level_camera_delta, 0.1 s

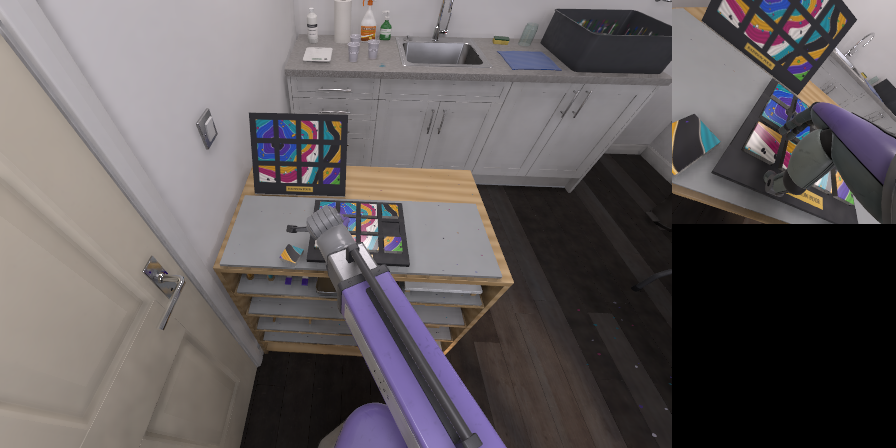R -20 682 524, 0 100 0, 17 0 99, 59, tips 15 10 122, 24 84 123, 7 84 123, -9 31 78, -18 32 69. Base. Camera 751, 0 76 65, 100 0 0

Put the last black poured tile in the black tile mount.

R435500486500515500501t500499500i500500500m500500500r500500500l500500501 B500500500
